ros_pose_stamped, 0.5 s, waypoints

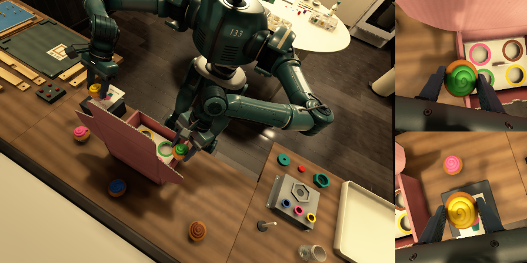R 522 -241 155, 43 -3 -90, -7 -100 0, 50. L 542 120 146, 40 -13 -91, -31 -95 -1, 50. Base. Camera 788 222 715, -51 -14 -85, -50 85 16
right_pose: {position: {x: 0.5222, y: -0.2410, z: 0.1549}, orientation: {x: 0.975, y: -0.034, z: 0.220, w: 0.006}}
right_gripper: {position: 0.0498}
left_pose: {position: {x: 0.5424, y: 0.1204, z: 0.1456}, orientation: {x: 0.964, y: -0.156, z: 0.212, w: 0.031}}
left_gripper: {position: 0.0504}
base: {forward: 0.0000, left: 0.0000, turn_left: 0.000}

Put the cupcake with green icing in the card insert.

right_pose: {position: {x: 0.5221, y: -0.2409, z: 0.1550}, orientation: {x: 0.975, y: -0.034, z: 0.220, w: 0.005}}
right_gripper: {position: 0.0488}
left_pose: {position: {x: 0.5134, y: 0.0478, z: 0.1273}, orientation: {x: 0.977, y: 0.007, z: 0.213, w: -0.006}}
left_gripper: {position: 0.0496}
base: {forward: 0.0002, left: 0.0000, turn_left: 0.000}
